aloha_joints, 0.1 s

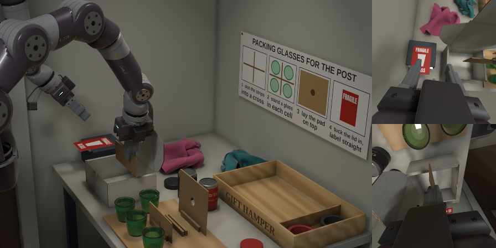R joints -21 45 24 76 31 33 86, 488 39 146, 0 29 -96, -100 1 1, 2. L joints 23 5 54 111 -36 -32 9, 438 274 205, 65 -6 -75, -9 -100 1, 57. Torso joints 852. Base. Camera -139 -1389 838, 46 81 -36, 87 -49 1
[0.405, 0.091, 0.940, 1.933, -0.628, -0.567, 0.165, 0.61, -0.360, 0.788, 0.413, 1.331, 0.538, 0.570, 1.494, 0.02, 0.852, 0.000, 0.000, 0.000]

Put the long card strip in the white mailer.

[0.405, 0.091, 0.940, 1.934, -0.629, -0.568, 0.166, 0.61, -0.432, 0.844, 0.376, 1.274, 0.526, 0.578, 1.583, 0.00, 0.852, 0.000, 0.000, 0.000]
